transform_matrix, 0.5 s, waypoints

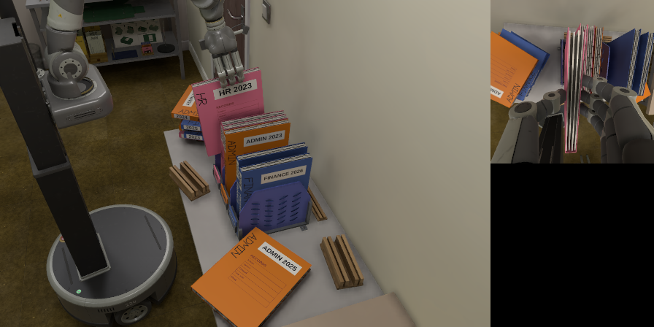R 534 -256 469, 18 -13 -98, -21 -97 9, 19, tips 0 -21 175, 30 22 179, 0 22 179, -30 22 179. Base. Camera -14 -1356 1181, 36 65 -67, 88 -48 1
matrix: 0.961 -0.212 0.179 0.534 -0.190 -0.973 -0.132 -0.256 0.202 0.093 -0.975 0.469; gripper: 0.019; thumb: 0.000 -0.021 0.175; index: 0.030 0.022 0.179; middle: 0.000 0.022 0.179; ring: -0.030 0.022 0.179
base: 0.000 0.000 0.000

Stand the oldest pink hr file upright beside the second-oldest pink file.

matrix: 0.959 -0.212 0.188 0.570 -0.189 -0.973 -0.135 -0.256 0.211 0.094 -0.973 0.398; gripper: 0.004; thumb: 0.000 0.001 0.165; index: 0.030 0.011 0.175; middle: 0.000 0.010 0.175; ring: -0.030 0.011 0.175
